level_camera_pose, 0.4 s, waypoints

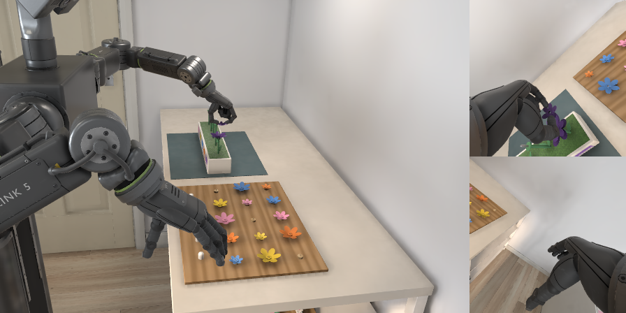R -57 375 482, 0 100 0, 100 0 8, 81, tips 13 -10 103, 18 89 104, 3 90 105, -11 90 102, -24 88 86. L -21 489 1288, 0 100 0, -99 0 -17, 10, tips 15 -22 91, 15 -54 92, 5 -37 55, -8 -34 50, -18 -34 45. Base. Camera 661, 2 42 91, 100 -4 0
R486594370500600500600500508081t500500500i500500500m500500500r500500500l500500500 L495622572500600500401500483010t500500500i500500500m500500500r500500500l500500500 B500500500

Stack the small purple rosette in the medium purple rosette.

L492622578500600500402500482000t500497498i501505498m500500501
